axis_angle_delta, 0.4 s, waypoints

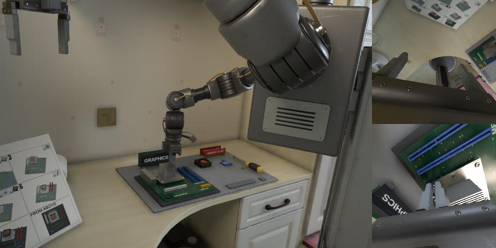R 534 -311 812, 0 0 -100, -64 77 0, 8. L 556 310 1306, 0 0 -100, 0 -100 0, 110. Base. Camera 9 787 1351, 38 -88 -27, -91 -41 7

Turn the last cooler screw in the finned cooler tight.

right position: 0.0 0.0 0.0; rotation: 0.00 0.00 -1.00 59.2; gripper: 0.5
left position: 0.0 0.0 0.0
